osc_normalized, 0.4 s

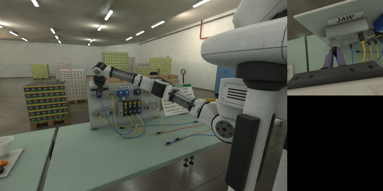R 918 363 274, 58 0 -82, 1 -100 1, 13. Base. Camera -26 490 475, 87 -44 -21, -44 -90 1

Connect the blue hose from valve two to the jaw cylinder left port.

[0.095, 0.002, 0.002, -0.009, -0.005, 0.006, 0.99, 0.000, 0.000, 0.000]
